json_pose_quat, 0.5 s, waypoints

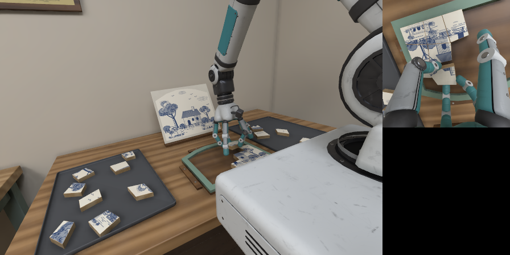R 475 -61 51, -20 -3 -98, 90 38 -20, 43, tips 0 -29 146, 93 -30 144, 17 24 146, -18 24 146, -90 -29 145. Base. Camera -8 317 341, 86 -38 -34, -43 -90 -9
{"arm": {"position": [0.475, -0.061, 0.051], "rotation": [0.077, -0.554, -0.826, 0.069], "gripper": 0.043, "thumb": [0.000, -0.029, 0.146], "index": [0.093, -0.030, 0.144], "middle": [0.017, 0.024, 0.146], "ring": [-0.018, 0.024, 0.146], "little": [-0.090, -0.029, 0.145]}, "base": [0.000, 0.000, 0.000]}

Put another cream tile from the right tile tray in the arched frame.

{"arm": {"position": [0.477, -0.060, 0.039], "rotation": [0.078, -0.555, -0.825, 0.070], "gripper": 0.029, "thumb": [0.000, -0.024, 0.144], "index": [0.093, -0.031, 0.144], "middle": [0.014, 0.021, 0.145], "ring": [-0.014, 0.019, 0.144], "little": [-0.091, -0.029, 0.145]}, "base": [0.000, -0.001, 0.000]}
